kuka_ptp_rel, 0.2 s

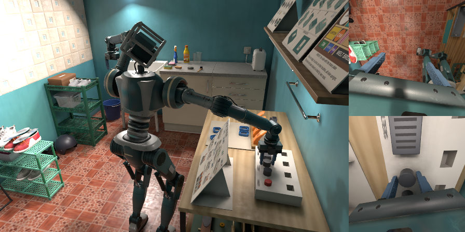R joints 79 116 -111 70 -73 63 -75, 89 -734 83, 0 1 -100, 41 -91 -1, 49. L joints 147 -10 110 101 35 79 106, 314 474 412, 0 0 -100, 0 -100 0, 110. Torso joints 392. Base. Camera -1070 -838 870, 79 45 -43, 49 -87 -3

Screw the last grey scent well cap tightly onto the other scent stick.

R: PTP_REL {A1 -0.01, A2 0.04, A3 0.00, A4 0.02, A5 0.01, A6 0.00, A7 -0.20}
R: GRIP(8.8)
